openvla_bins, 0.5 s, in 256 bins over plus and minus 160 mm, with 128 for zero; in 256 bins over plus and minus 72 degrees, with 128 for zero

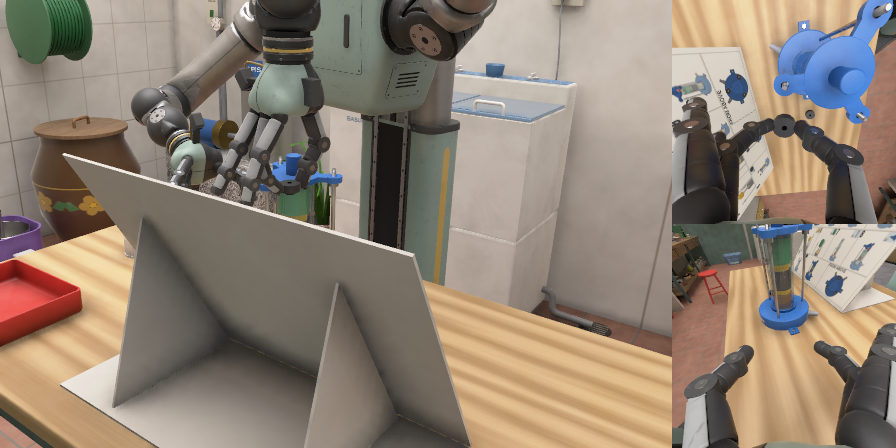R -186 -43 1073, 56 60 -57, -79 20 -58, 70, tips 0 -45 145, 23 101 130, 0 43 147, -23 102 129. L -59 -57 809, -2 93 36, 76 -22 62, 20, tips 0 20 144, 23 -89 140, 0 -18 146, -23 -78 145. Camera 438, 2 -94 -35

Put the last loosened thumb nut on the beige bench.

128 128 128 128 128 128 142 128 128 128 128 128 128 128 128 128 128 128 128 154 173 116 127 163 141 11 128 128 128 128 128 128 128 128 128 128 128 128
